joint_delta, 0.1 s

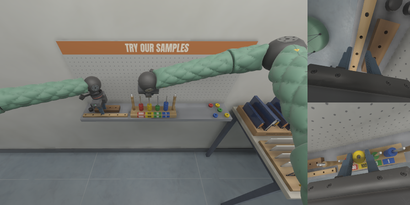R joints 95 27 -107 117 -130 77 99, 735 25 177, 57 0 -82, 0 -100 0, 31. L joints 77 59 -94 110 78 -78 -38, 705 328 60, 0 -1 -100, 100 0 0, 34. Torso joints 761. Base. Head 0 44. Camera 147 3 673, 72 -1 -70, -1 -100 0

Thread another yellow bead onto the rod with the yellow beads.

R488498493495485495505492 L502500501501502498500500 T497 B500500500 E501500
